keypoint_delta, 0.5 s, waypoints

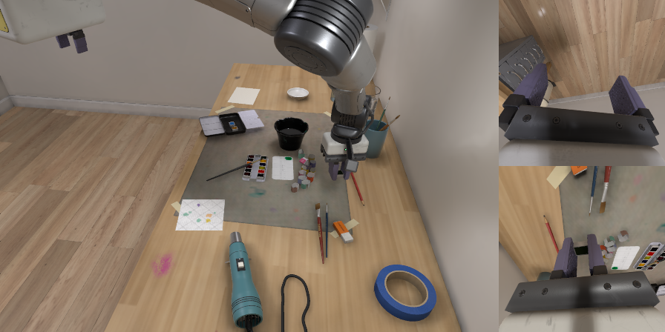R 221 527 661, 0 100 0, -100 0 -9, 19. L -645 412 1256, 0 100 0, -84 0 54, 94. Base. Camera 635, 0 61 79, 100 0 0

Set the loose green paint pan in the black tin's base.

R385498671493501505503501500 L500500500 B500500500
